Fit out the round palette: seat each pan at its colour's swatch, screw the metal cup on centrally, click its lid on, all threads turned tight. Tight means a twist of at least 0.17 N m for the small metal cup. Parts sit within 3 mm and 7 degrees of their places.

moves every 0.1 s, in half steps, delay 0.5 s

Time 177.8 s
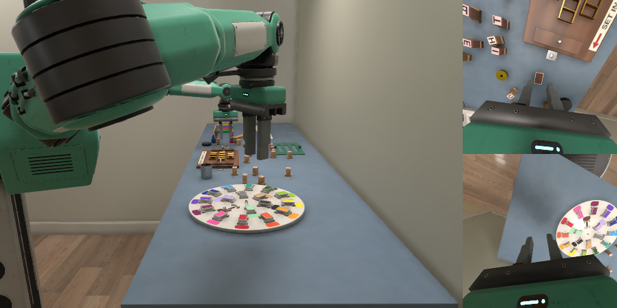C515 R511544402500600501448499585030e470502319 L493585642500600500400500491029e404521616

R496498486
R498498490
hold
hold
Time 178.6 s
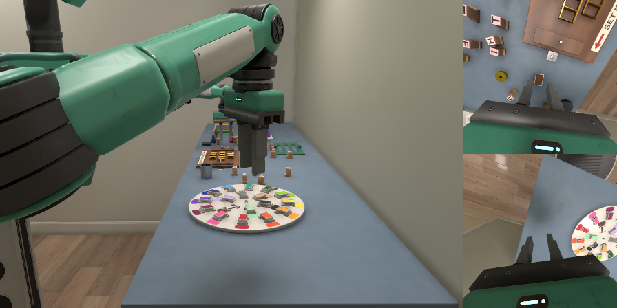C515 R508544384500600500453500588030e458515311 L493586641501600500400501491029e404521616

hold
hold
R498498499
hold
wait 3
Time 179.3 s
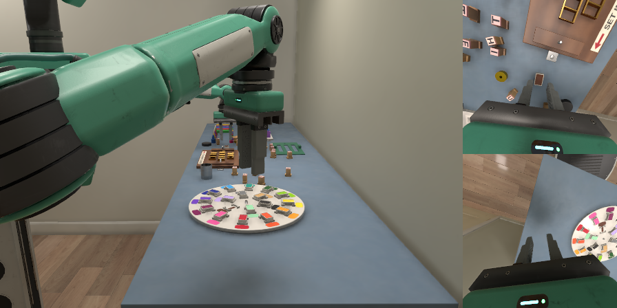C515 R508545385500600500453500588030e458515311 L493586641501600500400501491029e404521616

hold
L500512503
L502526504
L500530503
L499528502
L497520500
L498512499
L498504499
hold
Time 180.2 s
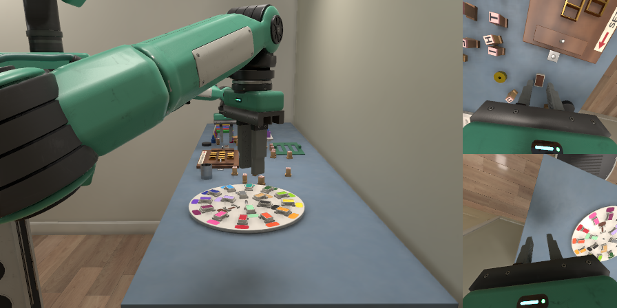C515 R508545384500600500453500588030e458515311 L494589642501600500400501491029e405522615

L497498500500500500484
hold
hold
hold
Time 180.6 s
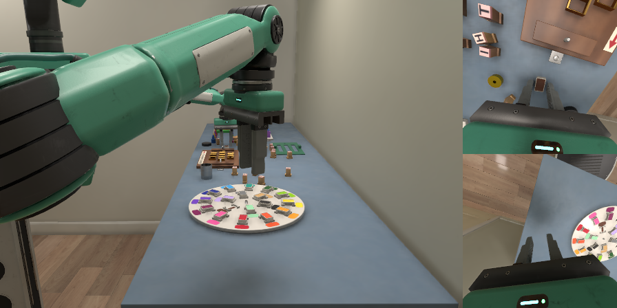C515 R508545385500600500453500588030e458515311 L494594642501600500400501491029e405524615

hold
L498498499500500500493
L498498499500500500504
hold
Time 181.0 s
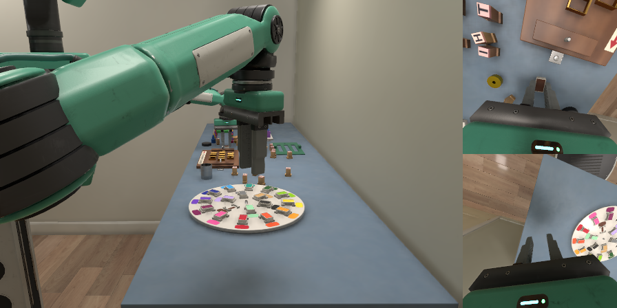C515 R508545385500600500453500588030e458515311 L494595642500600500400500491018e405525615

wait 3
L498484499
L498468499
L498444499
L498428490500504500500
L498428456500510500500
Re504498501 L502440419500516500500e486474504
L503464394500518500500e487480502
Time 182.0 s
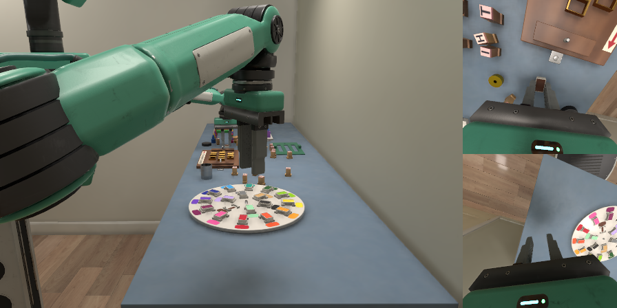C515 R508545385500600500453500588030e458515311 L494591642500600500400501491018e405523615

L500486381497518500500e499496502
L501498377497518500500e504500498
L503502375499518502500e518498495
L500502375499518502500e525500493
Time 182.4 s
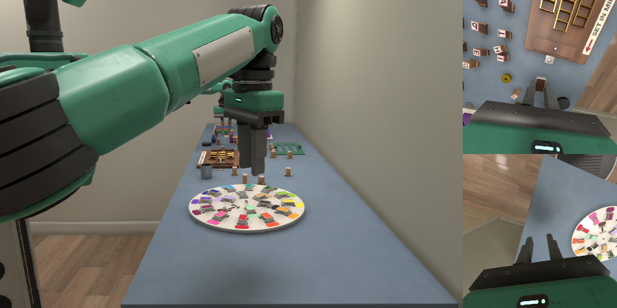C515 R508545385500600500453500588030e458515311 L494578636501600501400501496018e403520616

L500498375500518500500e529500491
L501498377498518499500e537498488
L501498377497518500500
L501500377499518502500
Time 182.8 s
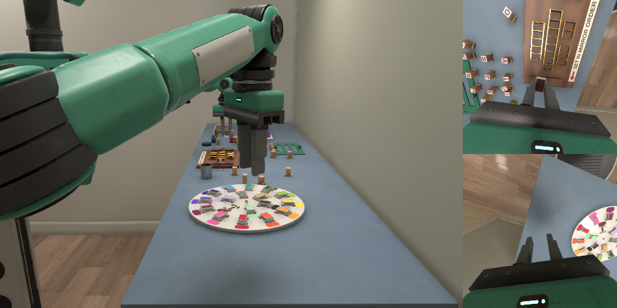C515 R508545385500600500453500588030e458515311 L495575610501600500401501510018e401517616

L501500377500518500500
L501498377500518500500e562496472
L502498379498518499500e568492464
L502498379498518499500
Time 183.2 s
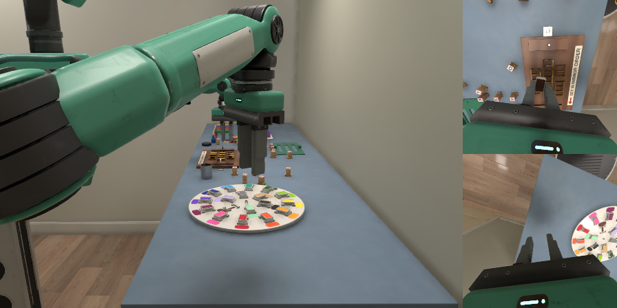C515 R508545384500600500453500588030e458515311 L496575579501600500403501526018e409516614

L502498379499518502500
L502498379499518502500
L500500378498520499500e575498441
L500500378498520499500e574498437
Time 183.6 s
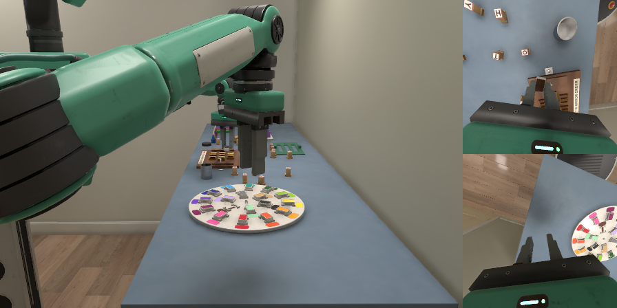C515 R508545384500600500453500588030e458515311 L497575555501600501407500537018e419516610

L502498379500518500500e576498425
Re502500501 L502498379500518500500
L502498379498518499500
L502496379498518499500
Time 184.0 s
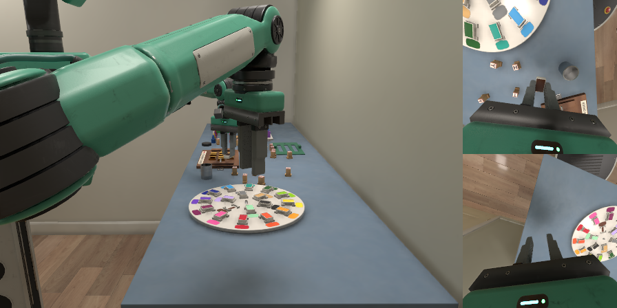C515 R508545384500600500453500588030e458515311 L497575527500600500414500550018e435516600

L500500381498518499500
L502502382498518499500
L501508389500516500500
L500524412500514500500e533512420
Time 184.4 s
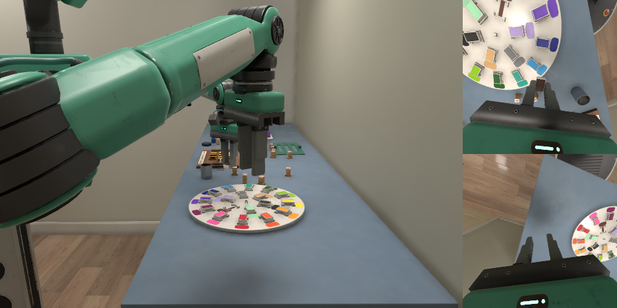C515 R508545384500600500453500588030e458516311 L498575500500600500422500562018e451515584

L499536438498512499500
L498538469498508499500
L497534492498504499500
L497526500498502499500
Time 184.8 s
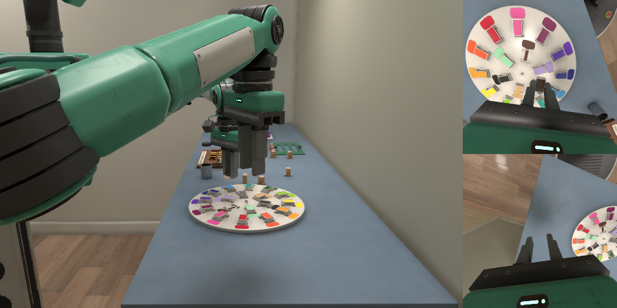C515 R508545384500600500453500588030e458515311 L499576473500600500431500573018e465516563

L499518502
L497512500
L497506500
L499502502
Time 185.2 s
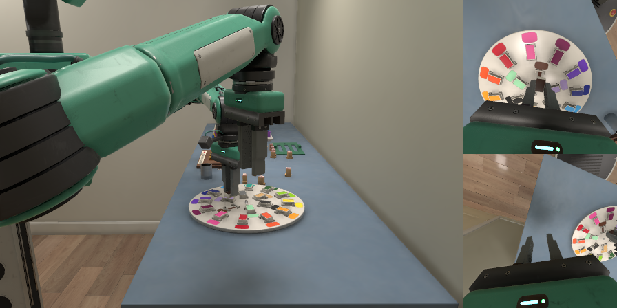C515 R508545384500600500453500588030e458515311 L499584461500600500437500578018e470520549

hold
hold
hold
hold
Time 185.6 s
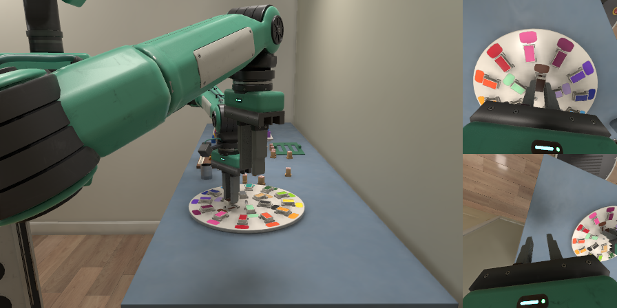C515 R508545384500600500453500588030e458515311 L499588461501600500437501578018e470523549

hold
L497496503
L496496505
hold
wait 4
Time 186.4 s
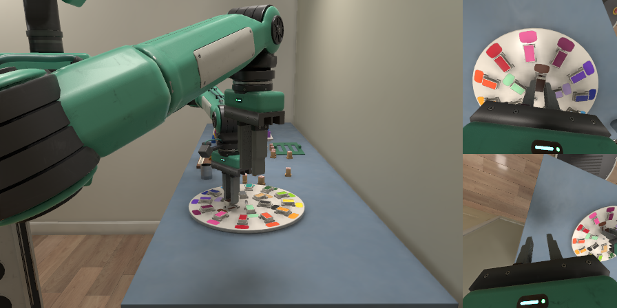C515 R508545384500600500453500588030e458515311 L499588461501600500437501578018e470523549

hold
L500500497
L500502494
L498506496
L497510500
L499512502
L499510502
L497506500
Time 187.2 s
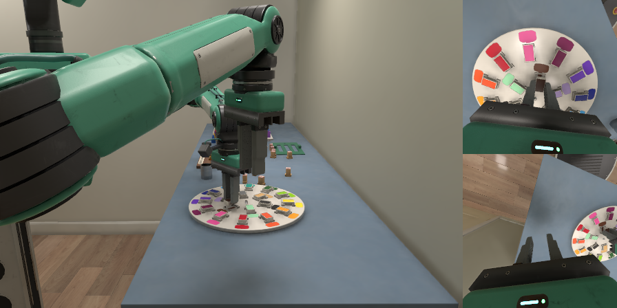C515 R508545384500600500453500588030e458515311 L499588461501600500437501578018e470523549

L497504500500502500511
hold
hold
hold
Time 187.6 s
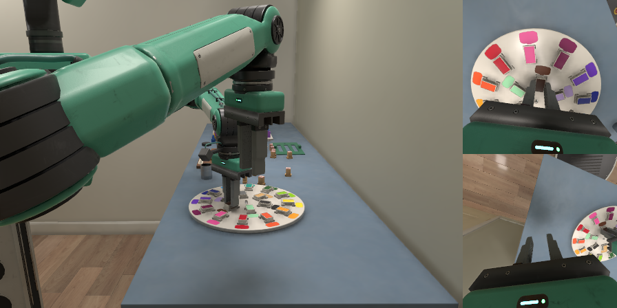C515 R508545384500600500453500588030e458515311 L500591460501600500437501578018e470525549

hold
hold
L497484503
L496468505500496500525
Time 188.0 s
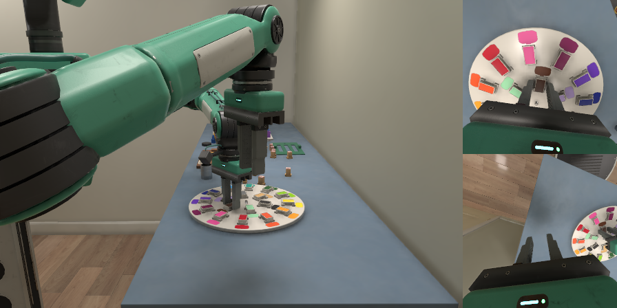C515 R508545384500600500453500588030e458515311 L500592460500600500438500579029e470525548

L491454519500478500500
L487446542500458500500e489466540
L476458577500438500500e474474573
L466478606500424500500e458488596
L464490620500416500500e446492607
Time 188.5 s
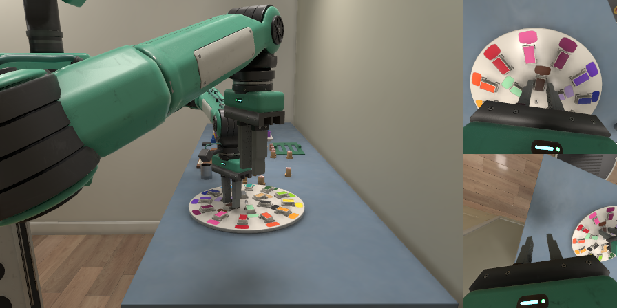C515 R508545384500600500453500588030e458515311 L500590461501600500438501578029e470525549

L463494622500414500500e438494605
L461494620500412500500e429498603
L461494620500412503500e420500600
L463494622500412503500e413494594
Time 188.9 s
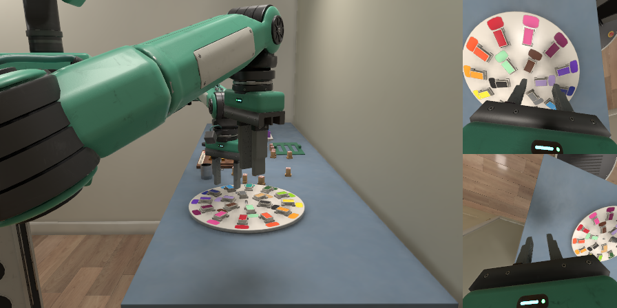C515 R508545384500600500453500588030e458515311 L496581473501600500413501550054e467519558

L463496619502414501500
L466496609502422501500
L470494596500432500500
L477498572500448500500
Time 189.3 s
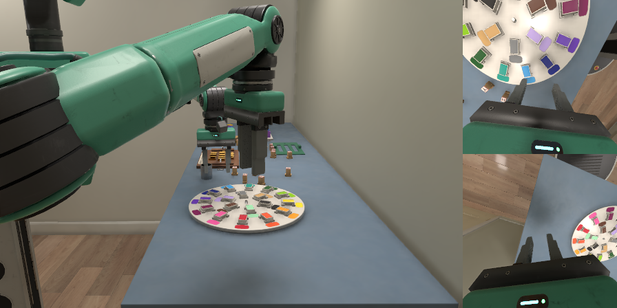C515 R508545384500600500453500588030e458515311 L488579500501600499401501485054e452517583

L482500551502464501500
L490506526502482501500
L496514507
L499512502
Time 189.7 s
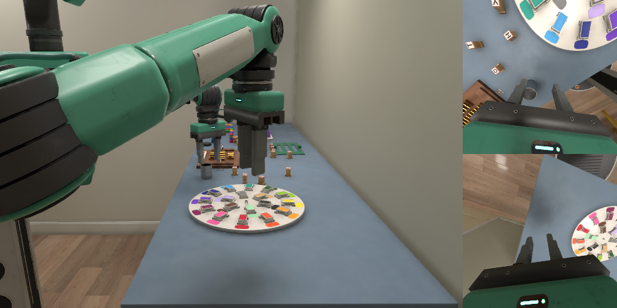C515 R508545384500600500453500588030e458515311 L480578527501600499433500426054e427517605

L499506502
L497502500
hold
hold
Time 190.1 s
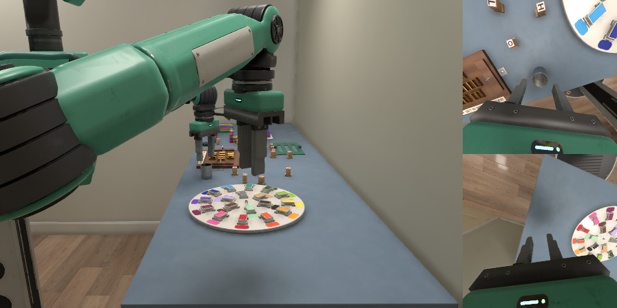C515 R508545384500600500453500588030e458515311 L478580534501600500447500415054e421518608

hold
hold
hold
hold
L500514500
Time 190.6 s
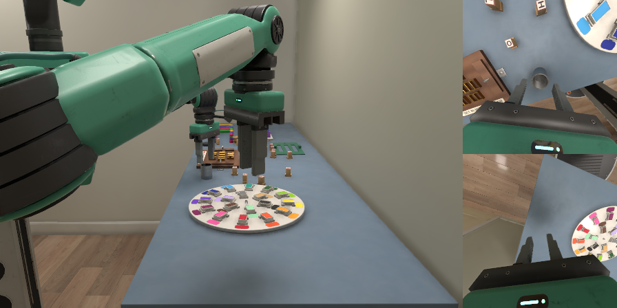C515 R508545384500600500453500588030e458515311 L478581534501600500446500416054e421519608

L500528500500500497500
L499532502
L497530500e505508497
Re502500501 L497526500
L497516500e501510498
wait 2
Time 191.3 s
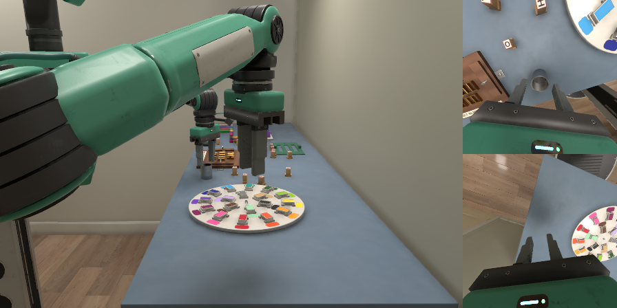C515 R508545384500600500453500588030e458515311 L478585534501600500446500416054e422520608

L499498502
L499498502500500500479
hold
hold
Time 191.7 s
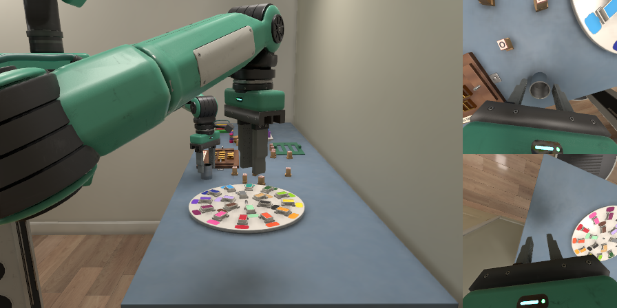C515 R508545384500600500453500588030e458515311 L478590534502600500446501416054e422523608

hold
hold
L497500500500500500493
L497500500500500500504
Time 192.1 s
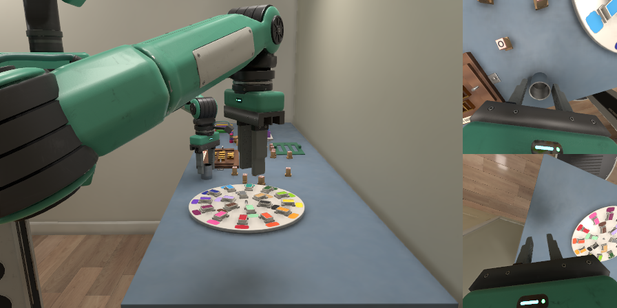C515 R508545384500600500453500588030e458515311 L478590534502600500446501416039e422523608

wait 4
L499486502
L500470500500498500500
L501450496500494500500
L505438486500486500500
L520452456500458500500e548476470
Re500498500 L534476424500430500500e580486448
L545492406502416501500e595494431
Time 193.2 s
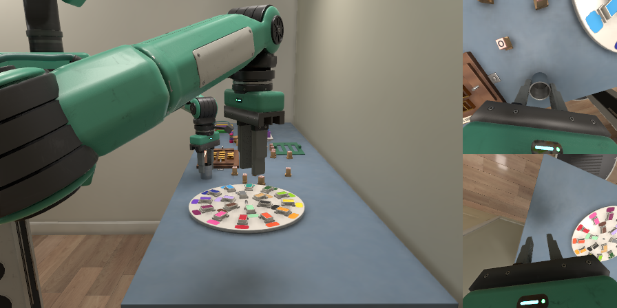C515 R508545384500600500453500588030e458515311 L478590534501600500446501416038e422522608

L547498403500412500500
L544500403500412500500
L543496405498412499500
L543498405500412497500
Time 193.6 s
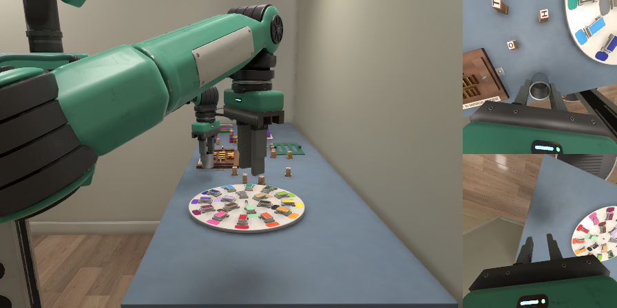C515 R508545385500600500453500588030e458515311 L480579529501600500461500408038e426517605

L544498403500412497500
L544500403500414497500e559498408
L543500408498416499500
L540500418498424499500
